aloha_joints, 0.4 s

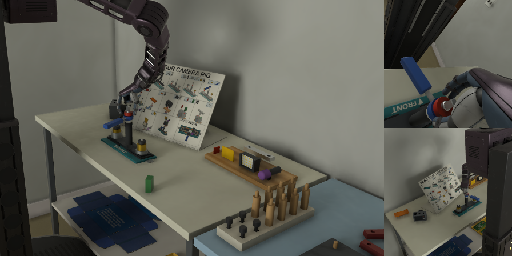R joints 64 43 -115 90 115 -45 -101, 333 -129 148, 0 0 -100, -59 81 0, 37, tips 12 14 104, 20 64 106, 5 64 105, -8 33 53, -18 33 48. Torso joints 853. Base. Camera -425 -1440 636, 59 73 -34, 78 -62 3
[1.111, 0.744, -2.000, 1.566, 2.016, -0.781, -1.764, 0.46, 0.012, 0.014, 0.104, 0.020, 0.064, 0.106, 0.005, 0.064, 0.105, -0.008, 0.033, 0.053, -0.018, 0.033, 0.048, 0.853, 0.000, 0.000, 0.000]

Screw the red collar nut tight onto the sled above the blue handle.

[1.201, 0.462, -2.121, 1.425, 1.894, -1.208, -2.312, 0.45, 0.013, 0.015, 0.104, 0.020, 0.063, 0.106, 0.006, 0.064, 0.105, -0.008, 0.033, 0.055, -0.018, 0.033, 0.050, 0.853, 0.000, 0.000, 0.000]
